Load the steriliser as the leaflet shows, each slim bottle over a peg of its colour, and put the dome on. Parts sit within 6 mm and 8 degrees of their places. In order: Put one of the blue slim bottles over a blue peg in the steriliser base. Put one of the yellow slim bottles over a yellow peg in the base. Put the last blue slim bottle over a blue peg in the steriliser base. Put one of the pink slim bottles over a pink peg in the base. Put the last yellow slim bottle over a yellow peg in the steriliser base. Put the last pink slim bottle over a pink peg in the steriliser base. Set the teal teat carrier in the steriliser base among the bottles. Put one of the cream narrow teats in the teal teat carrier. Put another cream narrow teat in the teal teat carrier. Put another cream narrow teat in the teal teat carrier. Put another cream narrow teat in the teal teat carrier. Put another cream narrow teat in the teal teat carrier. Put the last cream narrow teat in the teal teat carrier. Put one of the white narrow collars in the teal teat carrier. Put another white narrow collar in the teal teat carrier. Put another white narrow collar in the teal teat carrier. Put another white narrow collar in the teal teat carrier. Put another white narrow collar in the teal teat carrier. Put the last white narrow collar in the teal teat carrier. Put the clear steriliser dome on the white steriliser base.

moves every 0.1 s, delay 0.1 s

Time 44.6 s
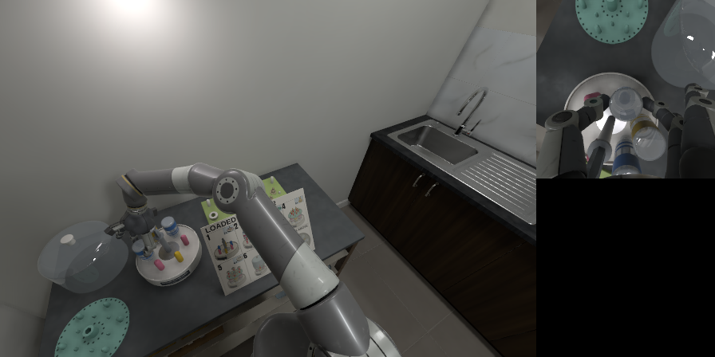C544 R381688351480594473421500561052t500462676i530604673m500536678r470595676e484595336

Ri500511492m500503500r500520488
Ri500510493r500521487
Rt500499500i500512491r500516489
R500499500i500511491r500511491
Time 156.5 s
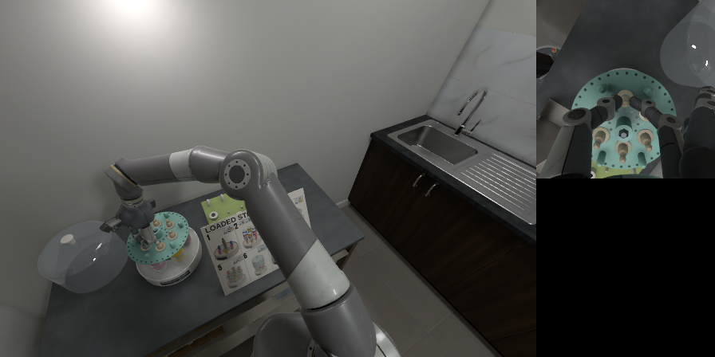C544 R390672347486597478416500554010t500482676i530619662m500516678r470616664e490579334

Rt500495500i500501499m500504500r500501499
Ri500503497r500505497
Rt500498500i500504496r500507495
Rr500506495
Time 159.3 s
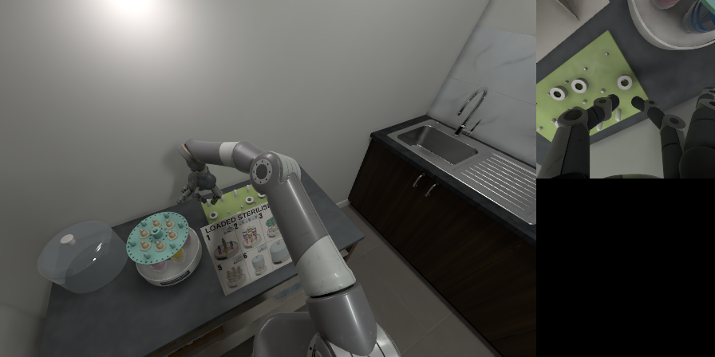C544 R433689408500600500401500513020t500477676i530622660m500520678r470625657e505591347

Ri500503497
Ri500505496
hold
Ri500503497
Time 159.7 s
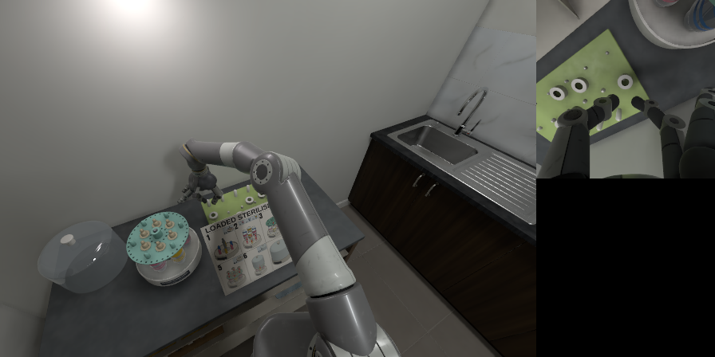C544 R433689408500600500401500513020t500477676i530622660m500520678r470625657e505591347

R500504499t500493500m500508500e501505503
R500511499500499499500t500484500m500516500
R500517500t500483500m500517500
R499519500
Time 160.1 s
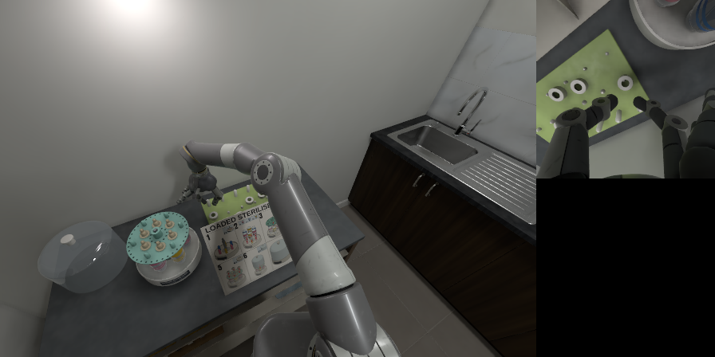C544 R433691408500600500401500513031t500472676i530625657m500526678r470625657e505593347

R500519500
R501519500
R501519500
R500519500
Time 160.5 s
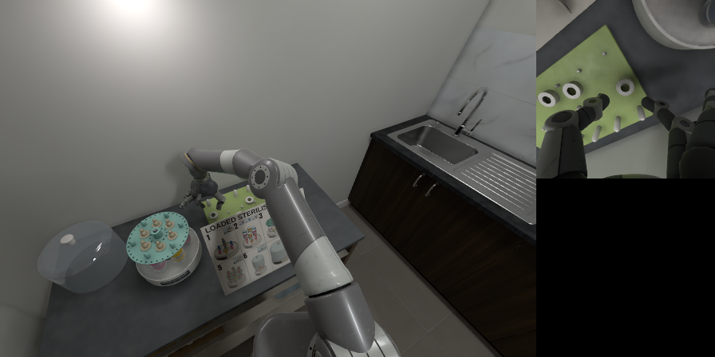C544 R433700408501600500401501513055t500460676i530625657m500538678r470625657e504597348

R500519500
R500520500
R500518500
R500517500
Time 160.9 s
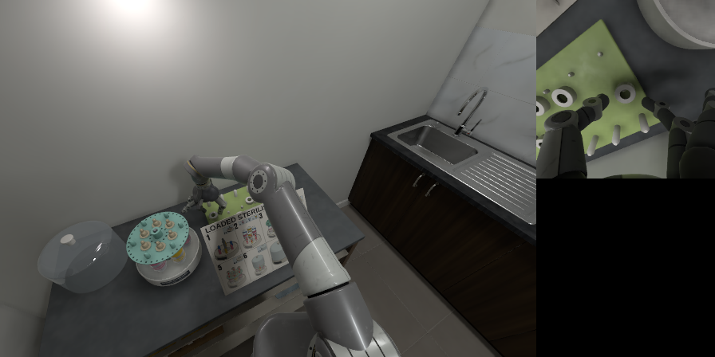C544 R433709408501600500401501513055t500460676i530625657m500538678r470625657e503603349

R500513500
R500509500
R500505500
R500502500
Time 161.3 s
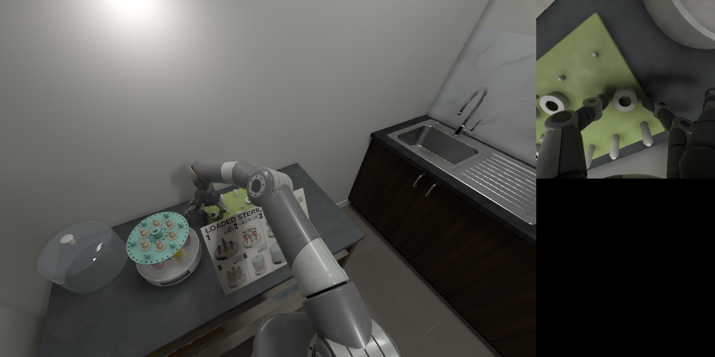C544 R433715408501600500401501513055t500460676i530625657m500538678r470625657e502607349

hold
hold
Rt500505500m500495500
Rt500513500m500487500
Rt500504499i500498502m500495499r500498502
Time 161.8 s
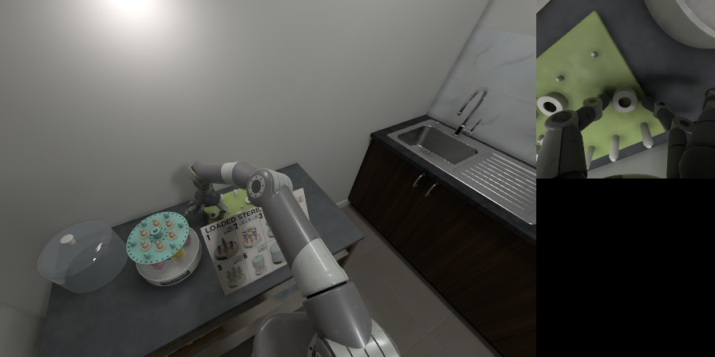C544 R433715408501600500401501513052t500461676i530625657m500536679r470625657e502607349

Rt500503499i500500501m500497499r500500501
Rt500502499m500497499
Rt500506499i500497502m500491498r500496503
R500499500t500507499i500493506m500491498r500493506
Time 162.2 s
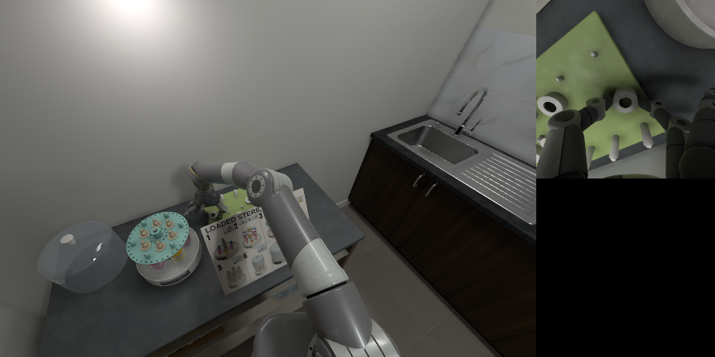C544 R433715408501600500401501513041t500466676i530624658m500531678r470624657e502607349

R500492499i500492507r500492507
R500482499i500494504r500495504
R499469497i500496503r500496503e507481499
R497458493i500497502
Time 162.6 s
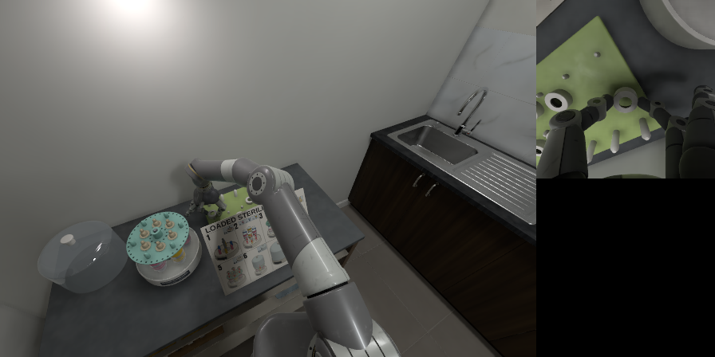C544 R433710408501600500401501513039t500468676i530613666m500530678r470614666e502604349

R495452489500499500500i500494504r500497502
R492450485i500496503
R492451483499499500500i500496503
R491451483r500498501
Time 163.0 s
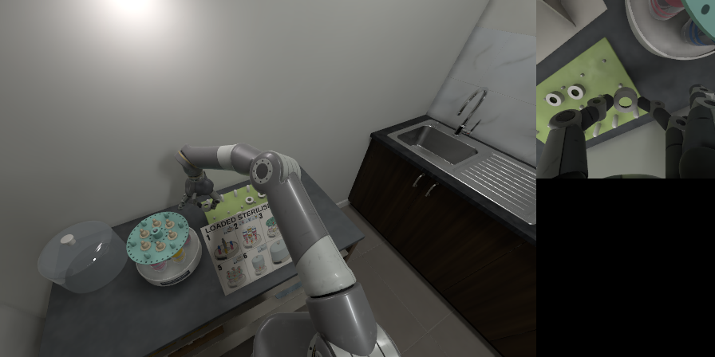C544 R430689402500600501401500511039t500468676i530609669m500530678r470611668e505590346

R490452480499499499500i500502499r500497502
R487456475499498499500e499476487
R484464469500497500500r500496502e499478488
R481472463500497500500e496479486
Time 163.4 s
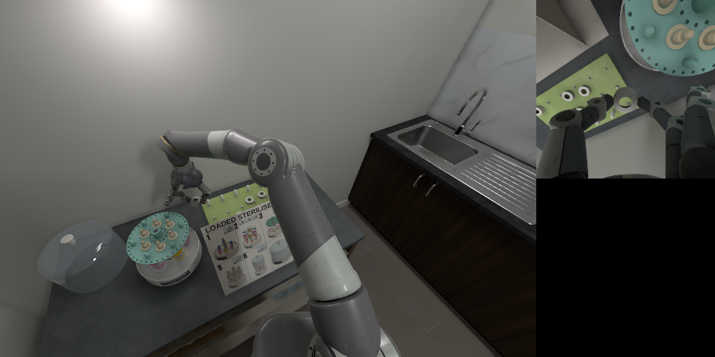C544 R425668392500600501400500509039t500468676i530609670m500530678r470608670e505577341

R478480458499497500500e493483486
R476488455499497500500r500497502e490487487
R476493454500497500500r500496502e489489487
R476494453500497500500e488491487
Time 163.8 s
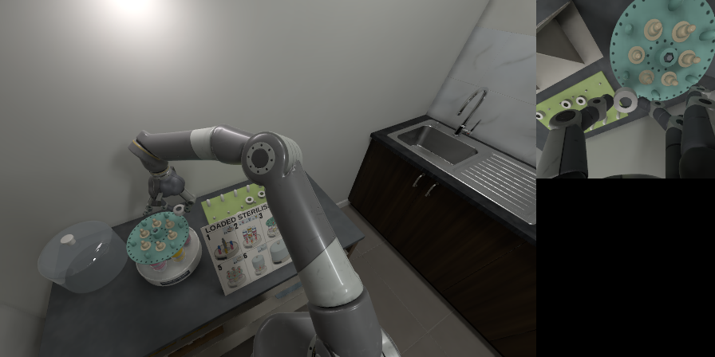C544 R414660373500600501400500504039t500468676i530609670m500530678r470604672e503568334

R476496453499497500500
R476499454499497500500
R477503455500497500500
R477506456500497500500
